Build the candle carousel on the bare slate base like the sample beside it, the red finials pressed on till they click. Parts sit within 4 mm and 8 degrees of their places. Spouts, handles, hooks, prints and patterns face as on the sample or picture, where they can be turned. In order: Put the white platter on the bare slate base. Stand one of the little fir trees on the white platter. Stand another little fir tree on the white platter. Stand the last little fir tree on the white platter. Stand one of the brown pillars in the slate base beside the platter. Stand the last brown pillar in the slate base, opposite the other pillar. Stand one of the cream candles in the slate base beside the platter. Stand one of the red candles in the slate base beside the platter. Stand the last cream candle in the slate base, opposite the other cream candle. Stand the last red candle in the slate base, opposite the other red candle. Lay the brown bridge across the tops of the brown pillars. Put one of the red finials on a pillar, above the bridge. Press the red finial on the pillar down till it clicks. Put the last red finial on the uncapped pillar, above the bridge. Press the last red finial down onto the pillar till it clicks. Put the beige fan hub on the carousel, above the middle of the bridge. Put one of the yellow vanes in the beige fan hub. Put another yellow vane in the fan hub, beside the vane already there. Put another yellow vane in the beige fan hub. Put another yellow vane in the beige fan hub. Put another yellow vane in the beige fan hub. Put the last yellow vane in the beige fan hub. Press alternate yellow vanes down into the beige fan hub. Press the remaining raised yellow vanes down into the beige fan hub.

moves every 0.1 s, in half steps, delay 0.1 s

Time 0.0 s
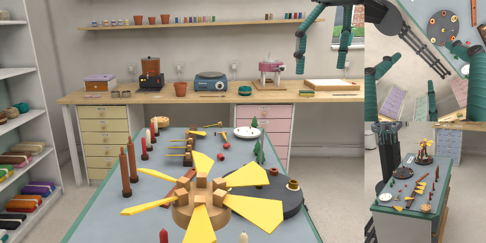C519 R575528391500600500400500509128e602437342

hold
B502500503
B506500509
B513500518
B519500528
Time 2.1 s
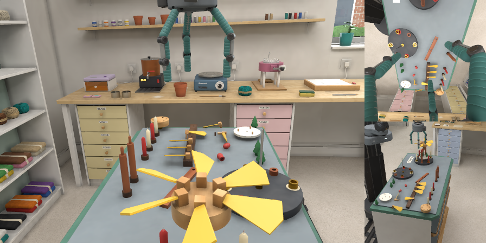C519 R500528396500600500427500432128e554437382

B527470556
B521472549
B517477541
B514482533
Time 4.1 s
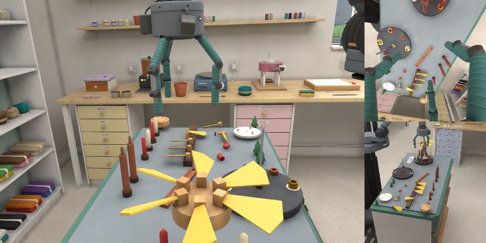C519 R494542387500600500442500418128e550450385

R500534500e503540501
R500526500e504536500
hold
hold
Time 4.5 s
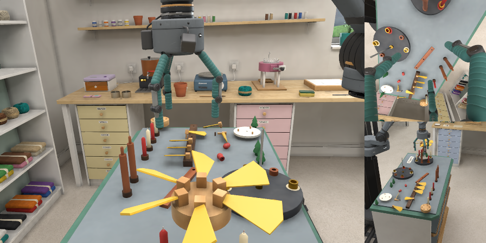C519 R495548387500600500442500418128e551457385

hold
hold
hold
R511508519500508500488
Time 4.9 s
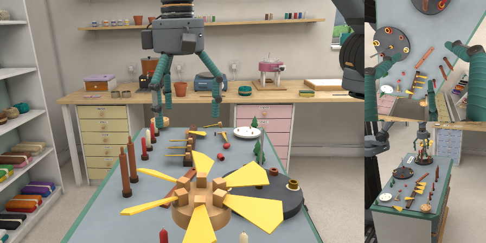C519 R495548387500600500442500418128e551457385

R524516541500516500500
R534524566500526500500
R542530580500532500500
R548534585500534500500
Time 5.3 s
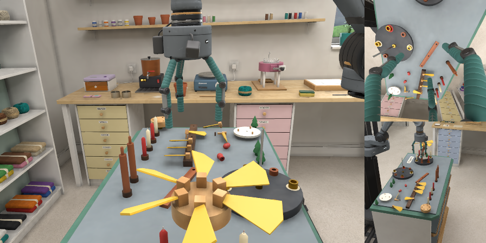C519 R501553399500600500429500430116e555455391

R549534587500534500500
R548532585500534500500
R550534589500534500500
R549534587500534500500
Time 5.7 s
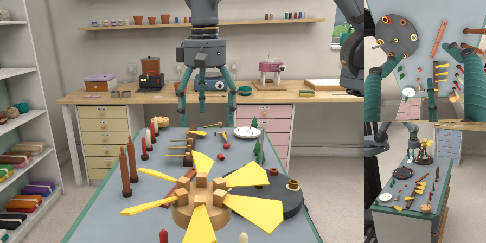C519 R511559416500600499415500448116e558455399

R547534588502536499500
R546534586502536499500
R548534585500534500500
R549534587500534500500
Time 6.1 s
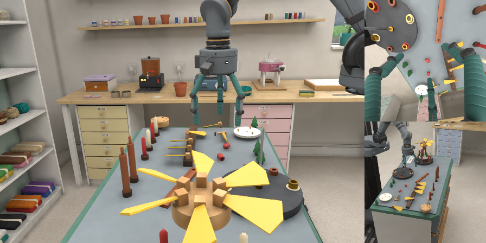C519 R522568438500600499403500476116e561457414

R549532587502534499500
R549532587502534499500
R549534587502534499500
R547534588501534502500
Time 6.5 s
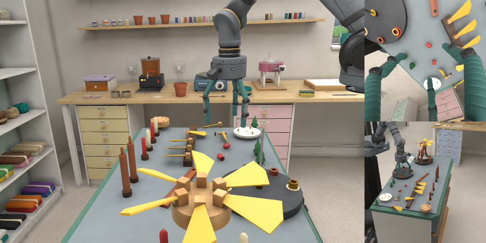C519 R533575457501600499400501502116e564461428

R548534590501536502500
R550534589502536499500
R548534585502534499500
R548534585502534499500
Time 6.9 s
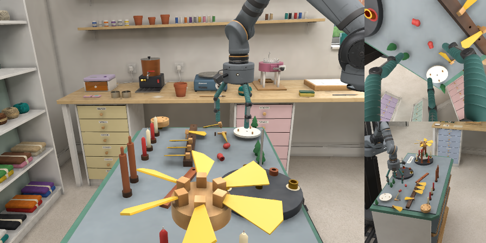C519 R542582474500600499403501526116e567466439

R548532585503534501500
R547532584503532501500
R543530577501530502500
R532524558500524500500
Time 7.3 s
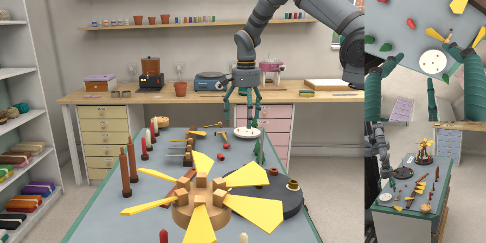C519 R553590494500600499414501551116e574477456

R521520539502516499500
R508524518503508501500
R503526505
R501518502
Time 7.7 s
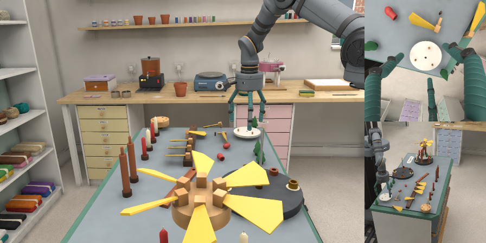C519 R556595499500600499419501558116e575482460

hold
hold
hold
hold
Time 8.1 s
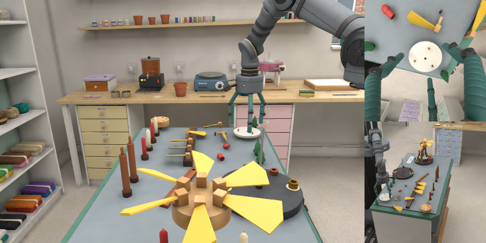C519 R556596499500600499418500558116e575483461

R500512500
R500524500500502500500
R500530500
R500526500
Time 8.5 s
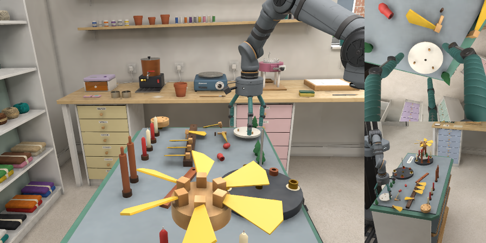C519 R556599499500600499419500559116e575484461

R500516500
hold
hold
hold
R500500500500500500481
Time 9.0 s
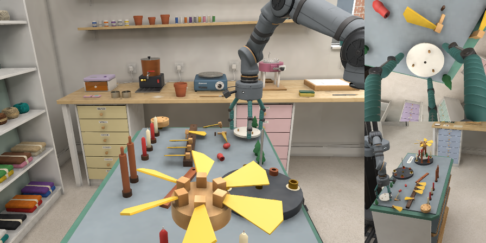C519 R556602500500600499419500559116e574487462

hold
hold
hold
hold
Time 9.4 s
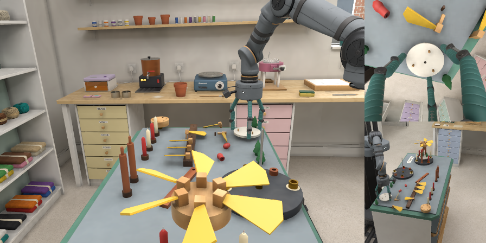C519 R556602500500600499419500559103e574487462

hold
R500500500500500500492
hold
R500490500
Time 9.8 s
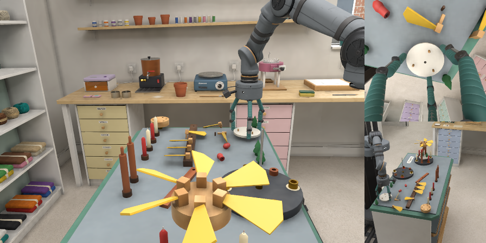C519 R556602500500600499419500559103e574487462

R499470498
R499460491500502500500
R497464479500504500500
R494464459500508500500
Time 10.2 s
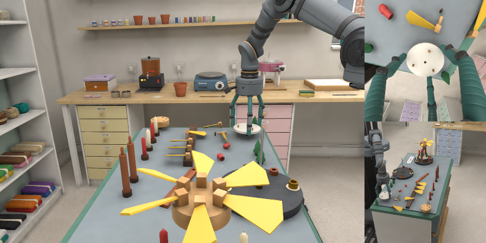C519 R556597499500600500419500559103e575483460

R490456436499512498500
R487448419499516498500
R487442410499516498500
R486442409497516499500
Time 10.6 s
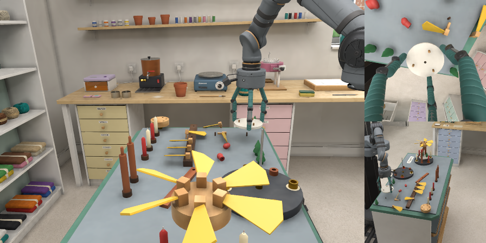C519 R554587486499600500425499566103e574471450

R486444409497518499500
R487444408497518499500
R486446406497516499500
R487448403496518498504
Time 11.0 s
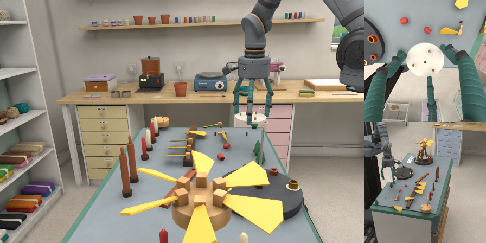C519 R551575466499600501434499575103e574459431

R487454403498518497500
R483458401499518498500
R484460398497516499500
R486462397497516499500
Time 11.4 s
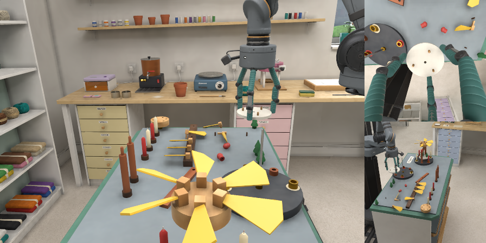C519 R548564445499600501445499583103e576451411

R484468398497518499500
R483470396497518499500
R483472396499516498500
R485476400499516498500
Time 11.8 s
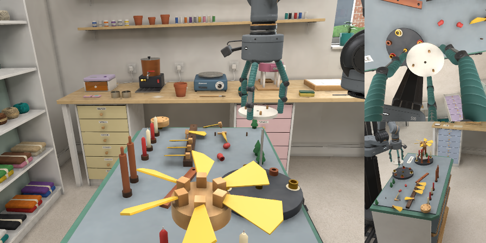C519 R545557423499600500456500590103e580447392

R486478406497516499500
R489482425498512501500
R492490451498508501500
R495502473
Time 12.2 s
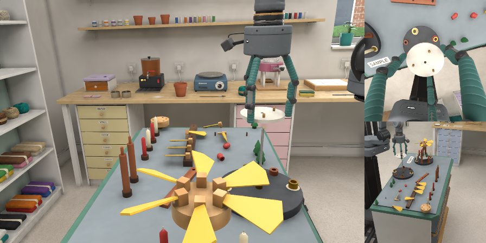C519 R543552403500600500466500594103e585446378

R497516490
R498518497
R499510498
hold
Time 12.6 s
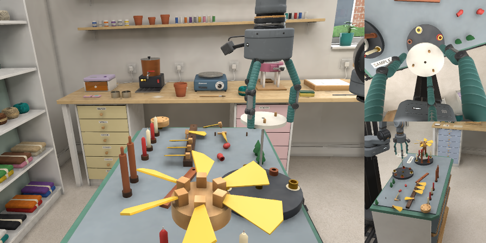C519 R542554399500600499468501595103e584446377

hold
hold
hold
R501502502500502500500
R503506501500506500500
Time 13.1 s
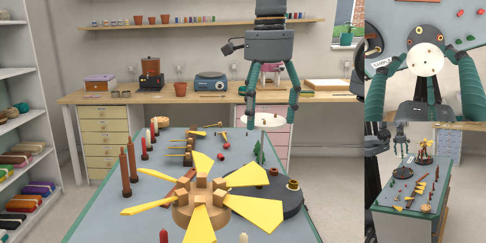C519 R542554399500600499468500595103e584446377

R503510501
R500510500
R500510500
R500510500
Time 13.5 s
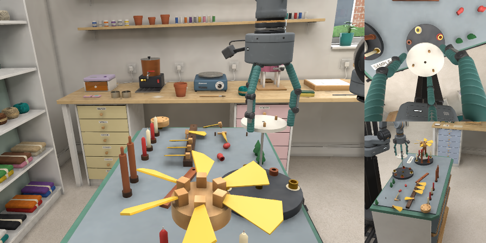C519 R542556399500600499471500596103e583446377

R500508500
hold
hold
R500516500
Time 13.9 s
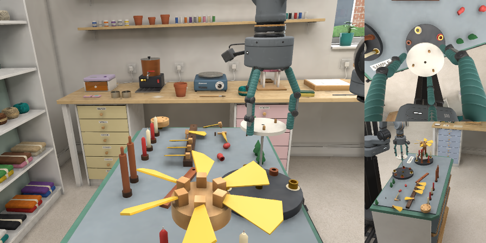C519 R542558399500600499471500596103e582446378

R500534500
R500552500
R500564500
R500572500500500500500
